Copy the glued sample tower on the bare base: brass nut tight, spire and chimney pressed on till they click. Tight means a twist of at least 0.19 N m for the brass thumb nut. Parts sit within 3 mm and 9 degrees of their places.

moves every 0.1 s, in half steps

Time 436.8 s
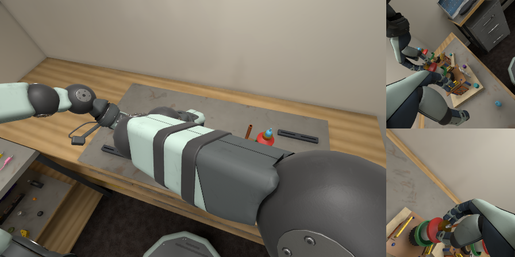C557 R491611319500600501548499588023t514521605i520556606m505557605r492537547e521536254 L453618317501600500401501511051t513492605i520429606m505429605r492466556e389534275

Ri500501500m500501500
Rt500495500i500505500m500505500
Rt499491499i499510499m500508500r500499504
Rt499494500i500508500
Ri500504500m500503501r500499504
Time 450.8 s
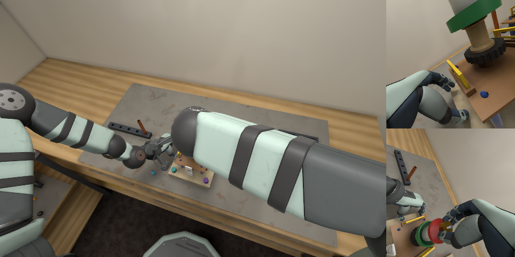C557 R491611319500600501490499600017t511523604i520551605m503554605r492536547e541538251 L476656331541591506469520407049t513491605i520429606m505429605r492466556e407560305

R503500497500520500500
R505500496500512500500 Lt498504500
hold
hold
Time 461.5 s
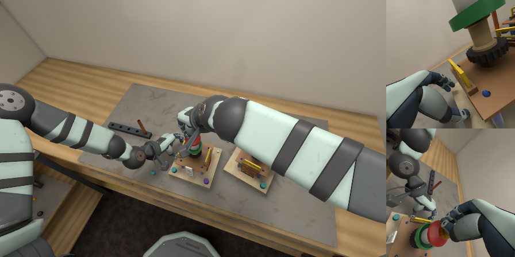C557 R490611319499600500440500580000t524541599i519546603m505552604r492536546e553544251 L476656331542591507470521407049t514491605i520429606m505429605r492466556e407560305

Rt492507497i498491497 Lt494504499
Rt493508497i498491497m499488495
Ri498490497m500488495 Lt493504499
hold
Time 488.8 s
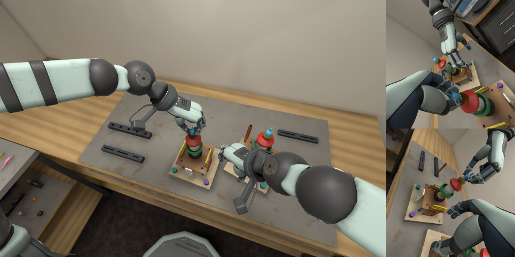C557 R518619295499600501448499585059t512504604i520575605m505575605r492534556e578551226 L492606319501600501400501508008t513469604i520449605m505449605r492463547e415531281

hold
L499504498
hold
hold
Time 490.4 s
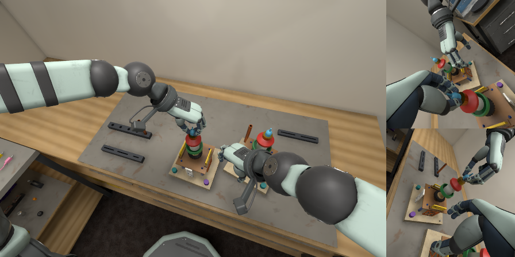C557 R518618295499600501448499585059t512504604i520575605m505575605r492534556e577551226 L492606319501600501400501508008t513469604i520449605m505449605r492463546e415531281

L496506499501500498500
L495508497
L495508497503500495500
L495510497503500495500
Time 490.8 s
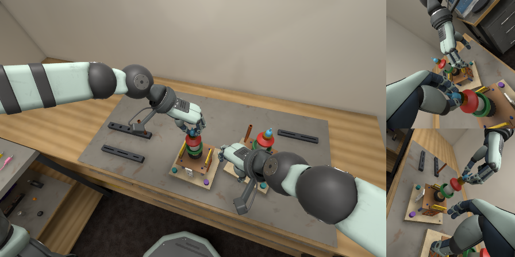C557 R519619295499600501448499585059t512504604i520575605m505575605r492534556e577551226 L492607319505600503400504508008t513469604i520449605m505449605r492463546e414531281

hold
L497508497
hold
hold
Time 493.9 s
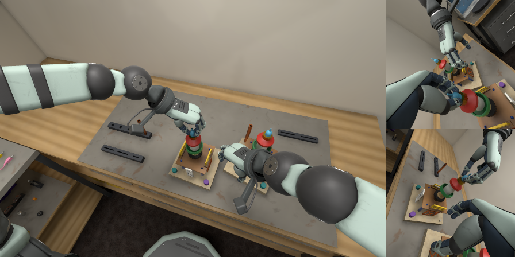C557 R519618295499600501448499585059t512504604i520575605m505575605r492534556e577551226 L492607319505600504400505508009t514469605i521447606m505448606r492463546e413531281

hold
Lt500501499i500500499m500499499
Lt500501500i500499500
Lt500505500i500495500m500495500
Lt500507500i499494499m500494500r500501504
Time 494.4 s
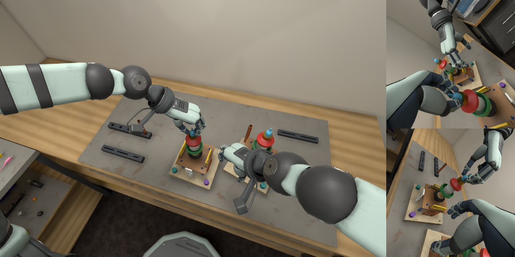C557 R519619295499600501448499585059t512504604i520575605m505575605r492534556e577551226 L492606319505600504400505508014t514472604i521445606m505446605r492463546e413531281

Lt499506500i499497499r500503505
Li499500500m500499500r500501505
Li500502500m500502500r500501505
L499498498i500502500r500501504
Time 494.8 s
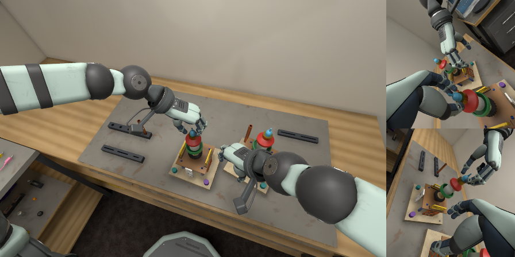C557 R518619295499600501448499585059t512504604i520575605m505575605r492534556e577551226 L492606319505600504400505508023t513477604i520442605m505442605r492465552e413531281

L498496499t500496500i500502500m500503500r500501503
Lt500495500i500504500m500505500
Li500504500m500505500r500500501
Lt500496500i500505500m500505500
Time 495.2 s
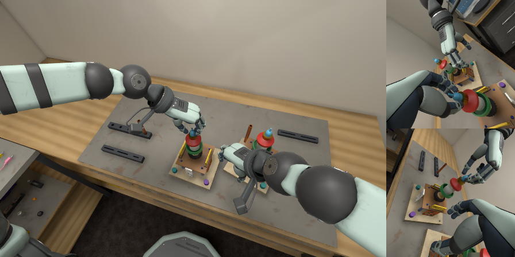C557 R518619295499600501448499585059t512504604i520575605m505575605r492534556e577551226 L492606319505600504400505508015t513473604i520445605m505446606r492466555e413531281

Lt500496500i499500500m500501500
Lt500496500
Lt500496500
Lt500495500
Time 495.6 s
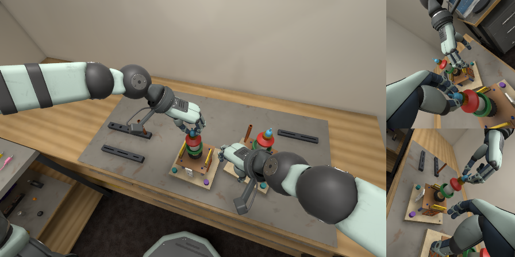C557 R519619295499600501448499585059t512504604i520575605m505575605r492534556e577551226 L492606319505600504400505508011t513470605i520445605m505447606r492466556e413531281

Lt500496498i500503499m500504498
Lt501488495i499508498m500509497r500500498
Lt502480490i499513496m499513494
Lt502479490r500500497
hold
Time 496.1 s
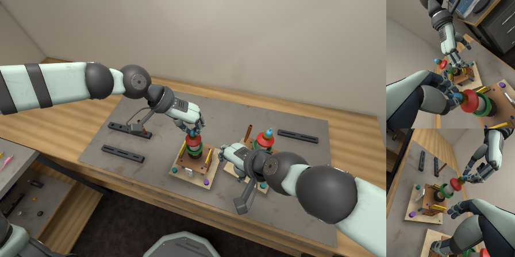C557 R518619295499600501448499585059t512504604i520575605m505575605r492534556e578551226 L492606319505600504400505508006t513467603i521447605m504449605r492466553e413531281

Lt502487495i498508498m501508497r500500498
Lr500500498
Lr500500498
Lt501486494i498510496r500500498
L499500496t501482492i498512496m499509496r500500498
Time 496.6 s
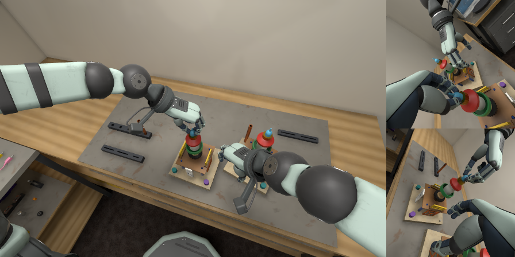C557 R519619295499600501448499585059t512504604i520575605m505575605r492534556e577551226 L492606319506600504400505508007t514467604i520447605m505449605r492466550e413531281

L499504496t501480491m499511495r500500498
L501506496i498512496r500499498
L501510498
L501512498
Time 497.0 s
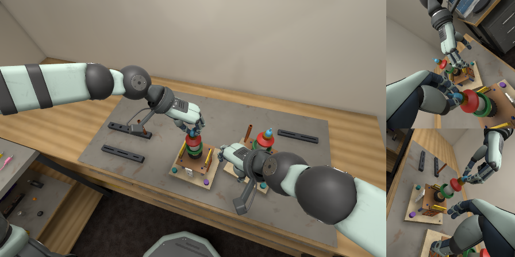C557 R518618295499600501448499585059t512504604i520575605m505575605r492534556e578551226 L492606319506600504400506508006t513467604i520448605m504450605r492465548e413531281

L499514498
L499516498t503480491r500499499
L499518498
L499520496
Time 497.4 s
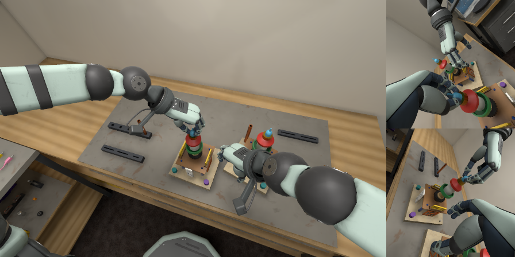C557 R518618295499600501448499585059t512504604i520575605m505575605r492534556e577551226 L492607319506600504401506508006t513467604i520448605m504450605r492464547e413531281

hold
L499520498
hold
hold
L499514498
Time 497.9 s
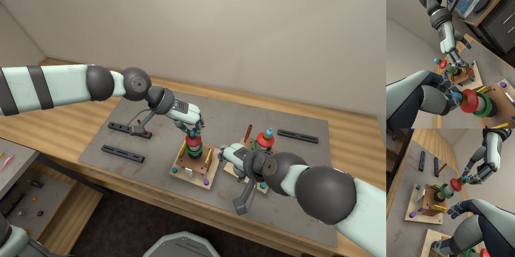C557 R518618295499600501448499585059t512504604i520575605m505575605r492534556e577551226 L492607319507600504401506508006t513468604i520448605m504450604r492464547e413531281

L499510498i498509497m501508496
L499506498t502481492
L499502498
L499500496
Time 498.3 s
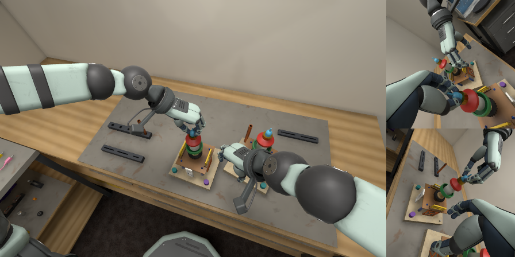C557 R518619296499600501448499585059t512504604i520575605m505575605r492534556e577551226 L492607319506600504400505508007t513468604i521447605m505450604r492464547e413531281

L499496496500500500500t502482492
L499494496m499508496
L499492496i498509497
L499490496
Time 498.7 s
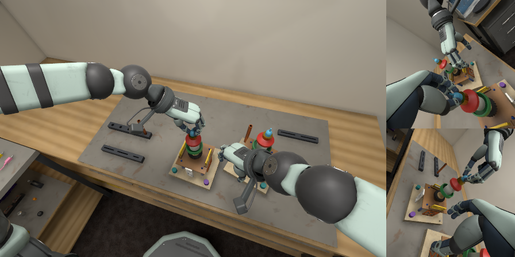C557 R518619296499600501448499585059t512504604i520575605m505575605r492534556e578551226 L492606319506600503400505508006t513467604i520447605m504450605r492464547e413531281

L499488498
hold
hold
hold
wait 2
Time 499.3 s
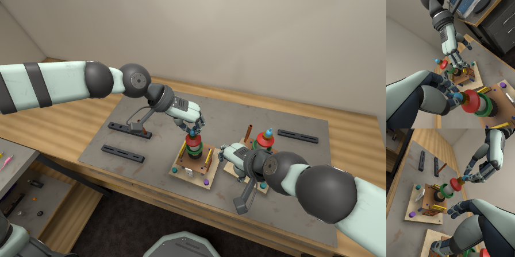C557 R518618295499600501448499585059t512504604i520575605m505575605r492534556e578551226 L492605319506600504400505508006t513467604i520447605m504451604r492464547e413531280

L497496497
hold
hold
hold
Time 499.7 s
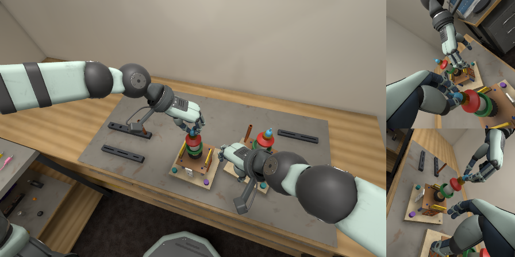C557 R519619296499600501448499585059t512504604i520575605m505575605r492534556e578551226 L492605319506600504400505508006t513467603i520447605m504450604r492464547e413531280

hold
Lt502484494i498510497
hold
hold
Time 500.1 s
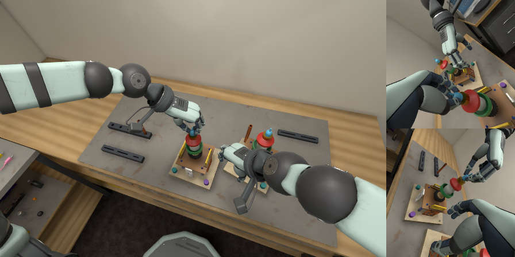C557 R519619295499600501448499585059t512504604i520575605m505575605r492534556e578551226 L492605319506600504400506508006t513467604i520447605m504450604r492464547e413531280

hold
Lt502483493m501508497
hold
hold
L499498496i498511496
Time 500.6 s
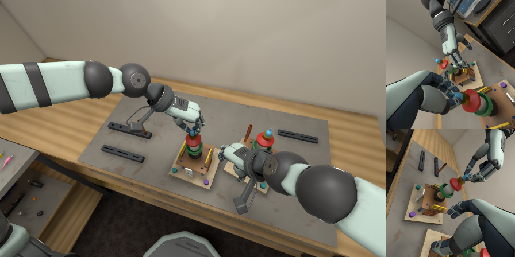C557 R519619296499600501448499585059t512504604i520575605m505575605r492534556e578551226 L492605319506600504400506508006t513467604i521447605m505450605r492464547e413531280

L499500496t501483493
Lt500492497i499505498m500504498
L499500496t500499500i500499500m500499500
Lt500501500
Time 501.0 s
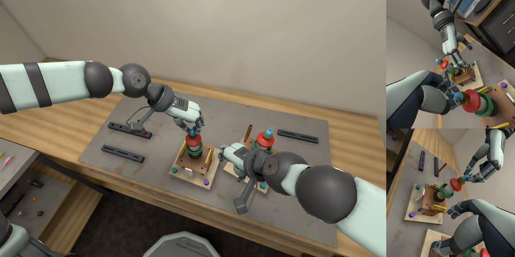C557 R518619295499600501448499585059t512504604i520575605m505575605r492534556e578551226 L492605320506600504400506508007t513468604i521446605m505450605r492464547e413531280

Li500499500m500499500
Lt500500499i500499500m500499500
Lt500501499i500498500m500498500
Lt500506500i500495500m500494500r500500501
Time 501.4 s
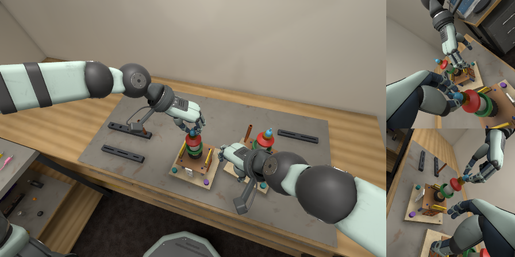C557 R518619295499600501448499585059t512504604i520575605m505575605r492534556e577551226 L492605319506600504400506508012t513470604i521444605m505448605r492464547e413531281

Lt500510500i499495500m500491500r500501504
Li499497500r500502505
Lt500505500i499500500m500498500r500502505
Li500502500m500501501r500501505
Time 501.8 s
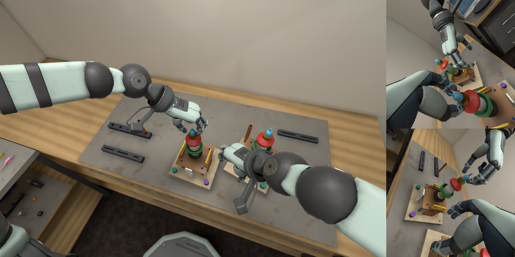C557 R518619295499600501448499585059t512504604i520575605m505575605r492534556e577551226 L492605319506600504400505508026t513479604i520440605m505441605r492466552e413531281

Li500502500
hold
hold
L497500497
Li500502500m500502500
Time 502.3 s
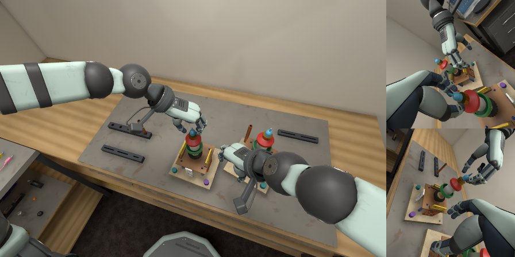C557 R518619295499600501448499585059t512504604i520575605m505575605r492534556e577551226 L492606319506600504400505508025t513480604i520442605m505442606r492466555e413531281

L499500496t500496501i500505500m500506500
Li500505500
Lt500496500i500506500m500506500
Lt500494500i500506500m500506500
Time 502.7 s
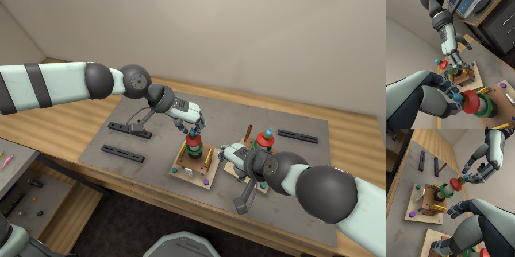C557 R519619295499600501448499585059t512504604i520575605m505575605r492534556e577551226 L492606319506600504400506508015t513476605i520447606m505448606r492466555e413531280

Lt500494500i500501500m500501500
Lm500499499
Lt500494500m500499499
Lt500495498i499506499m500506498
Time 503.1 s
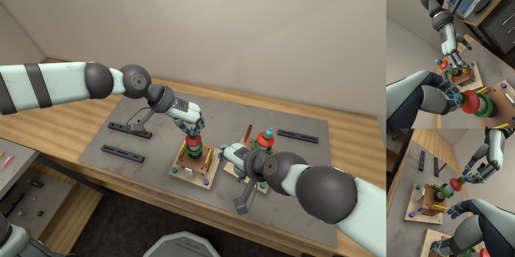C557 R518619295499600501448499585059t512504604i520575605m505575605r492534556e578551226 L492606319506600504400505508011t513471605i520447606m505448606r492466555e413531280

Lt501490496i498510497m500510497r500500498
Lt501486494i498513496m500512496
Li498511496r500500497
Lt501485494m499509496
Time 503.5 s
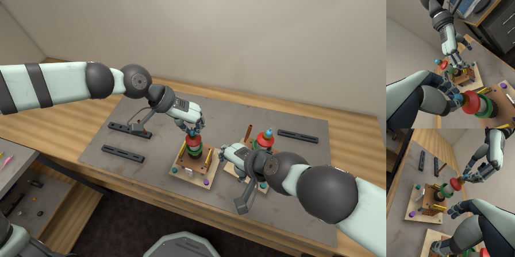C557 R519619295499600501448499585059t512504604i520575605m505575605r492534556e578551226 L492606319506600504400506508008t513471604i520450606m506451606r492466553e413531280

L493496498i498509497r500500498
L493494498r500500498
L495492497
L497490497t502486495r500500498
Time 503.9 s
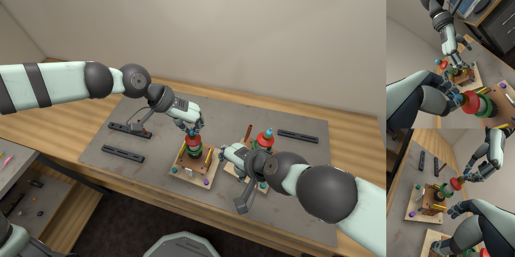C557 R519619296499600501448499585059t512504604i520575605m505575605r492534556e578551226 L492605319506600504400505508007t513470604i520450606m504450606r492466551e413531280

L497490497
L497488497r500500498
L496488495
hold
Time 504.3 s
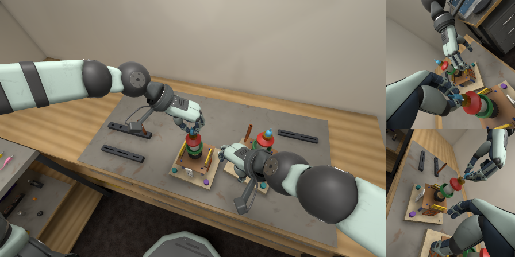C557 R519619295499600501448499585059t512504604i520575605m505575605r492534556e578551226 L492604319506600504400506508007t513470604i520450606m504450606r492466549e412530280

L495496497r500499499
hold
Lt501488496i498508497m501507497
Lt501491497i499507498m501506498r500499499
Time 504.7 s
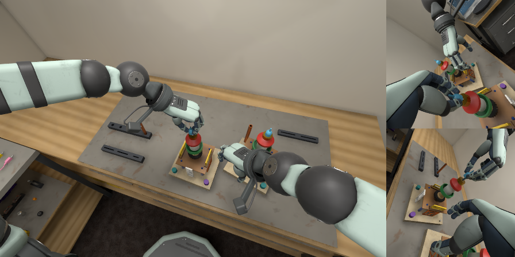C557 R518618295499600501448499585059t512504604i520575605m505575605r492534556e578551226 L491604319506600504400506508007t513470604i520450606m505451606r492465548e412530279

L499498498
hold
Lt500489497i498506498r500499500
hold
hold
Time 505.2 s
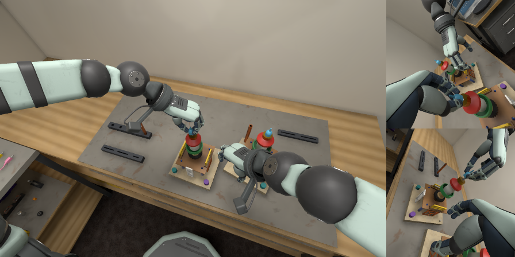C557 R518619295499600501448499585059t512504604i520575605m505575605r492534556e577551226 L492604319506600504400505508008t513471605i520451606m506451606r492464547e412530279

L500498500498500499500
L502498501
L502500501
hold
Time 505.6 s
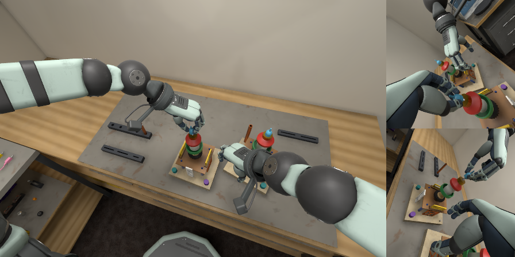C557 R518619295499600501448499585059t512504604i520575605m505575605r492534556e577551226 L492604319506600502401506508008t513471605i520451606m506451606r492464547e412531280

Lt501488496m499506497
hold
Lt501487496
hold
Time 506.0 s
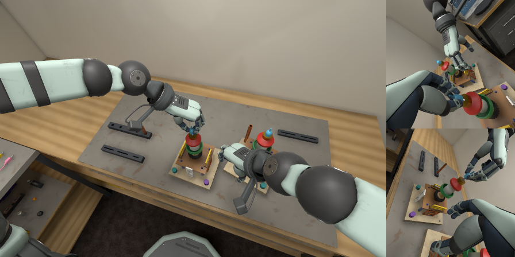C557 R518619295499600501448499585059t512504604i520575605m505575605r492534556e577551226 L492604319506600503401506508008t513471605i520451606m505451606r492464547e413531280

Lt501489496m500505497
hold
Lt501487495i499507497m500506497
L499500498m500507497
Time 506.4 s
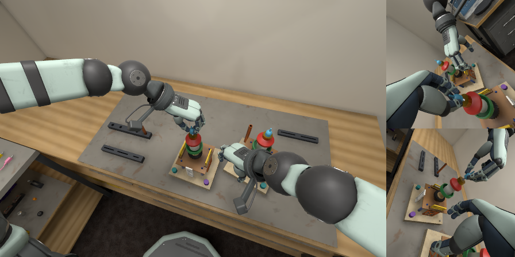C557 R518619295499600501448499585059t512504604i520575605m505575605r492534556e577551226 L492604319506600503401506508008t513471604i520450606m505451605r492464547e413531280

Lt501486495
L499500498
L499502498
L499504498t501486495i498508498
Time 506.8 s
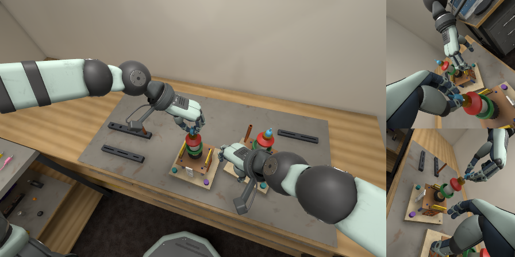C557 R518619295499600501448499585059t512504604i520575605m505575605r492534556e578551226 L492604319506600503401506508007t513471604i521451605m505451605r492464547e413531281

L499506498
L499508498t501487495
L499508498t501486495i498508497
L500510500t501484494i498509496m500508496
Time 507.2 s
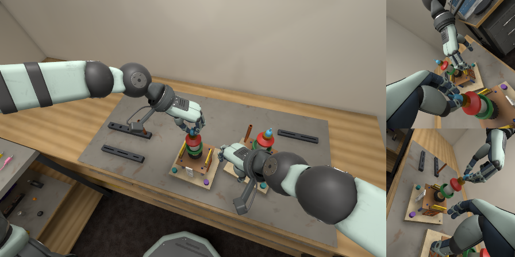C557 R518618295499600501448499585059t512504604i520575605m505575605r492534556e578551226 L493605319506600503401506508007t513471604i520451606m505451605r492464547e413531281

Lt502482493i498510496m500509496
Lt502481493
hold
L499506498
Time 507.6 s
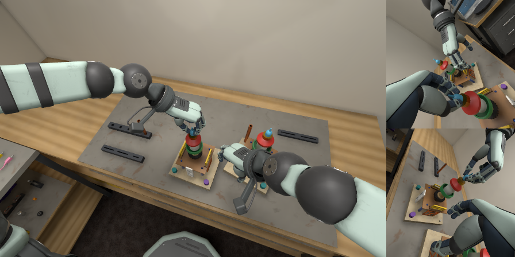C557 R518618295499600501448499585059t512504604i520575605m505575605r492534556e577551226 L493605319507600503401506508007t513471604i521451605m505451605r492464547e413531281

hold
L498506499t502478491i497511496m499510495
L498508499t502477490m499511494
L498508499i497512495
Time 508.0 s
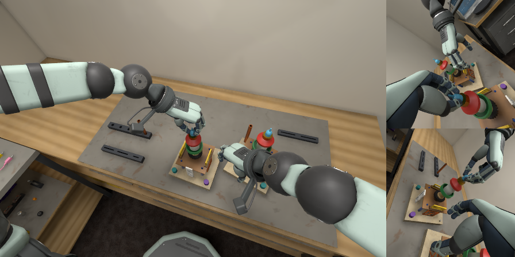C557 R518619295499600501448499585059t512504604i520575605m505575605r492534556e577551226 L492606319506600503401506508007t513470604i521451605m505451605r492464547e413531281

L498508501
L498508501
L498510499
L498512499
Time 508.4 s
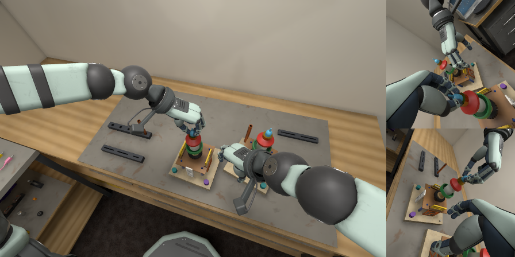C557 R518618295499600501448499585059t512504604i520575605m505575605r492534556e577551226 L492607319507600503401507508006t513470604i521451605m505452605r492464547e413532282

R500500500 L496514499
L496516499
L496518499
L496520499
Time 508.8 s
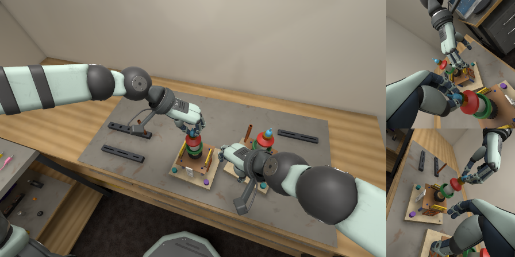C557 R519618295499600501448499585059t512504604i520575605m505575605r492534556e578551226 L492607319507600503401507508006t513470604i521451605m504452605r492464547e413532282

L496520499
L496520499
hold
Lm500510496
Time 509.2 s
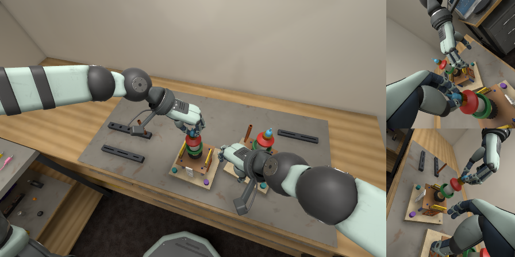C557 R519619295499600501448499585059t512504604i520575605m505575605r492534556e578551226 L492608319507600503401507508006t513470604i521451605m504452605r492464547e413532282

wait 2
L496514499t503480492i497511496m500509497
L496510499t502482493m500508497
L498506499t502484494i497510496m500507497
L498504499t502485494
L499500498t502485495
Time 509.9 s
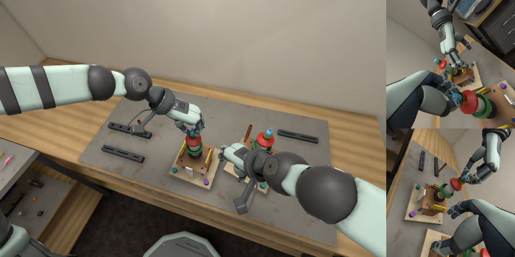C557 R519619295499600501448499585059t512504604i520575605m505575605r492534556e577551226 L492607319507600503401507508007t513470604i520451605m504451605r492464547e413532282

L499498498t502486495i498509497m501506498
L499498498
L498496499
Lt501490497i498507498m500504499
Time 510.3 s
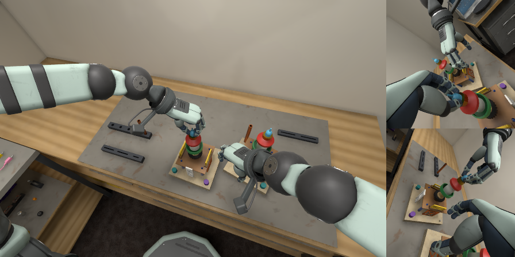C557 R519619296499600501448499585059t512504604i520575605m505575605r492534556e578551226 L492607319506600502401506508008t513471604i521450606m505451606r492464547e413532282

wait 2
Lt501495499i499504499m500502499
Lt500499500i501500500m501500500
Lt500500499i500499500m500499500
Lt500500499
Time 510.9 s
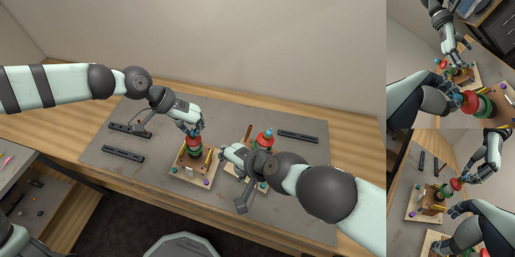C557 R519619295499600501448499585059t512504604i520575605m505575605r492534556e578551226 L492607319506600503401506508010t513472605i521449606m506450606r492464547e413531281

Lt500501500i499499500m500499500
Lt500501500i500499499m500499499
Lt500505500i500495499m500494499
Lt500506500i500493499m500492499r500501504
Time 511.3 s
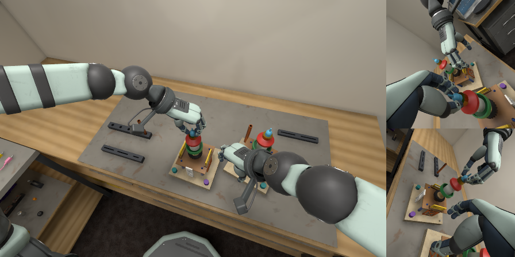C557 R519619295499600501448499585059t512504604i520575605m505575605r492534556e578551226 L492607319506600503401506508014t513474604i521447605m505448605r492464547e413531281

Lt500504500i499495500
Li499499500m500498500r500501504
L499496498499500502500m500501500r500501504
L500492500496500509500r500501504
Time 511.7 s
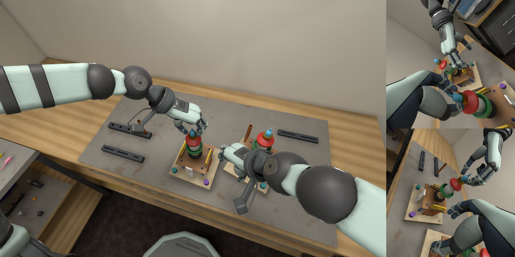C557 R519619295499600501448499585059t512504604i520575605m505575605r492534556e578551226 L492607319506600502400506508023t513478604i520443605m505442605r492465552e413531281

L500486500497500511500t500498500i500503500m500502500
L499480498498500507500t500497500i500501500m500501500
L499482498t500493498i500503499m500503499r500500499
Lt500501500i501500500m500500501r500500501
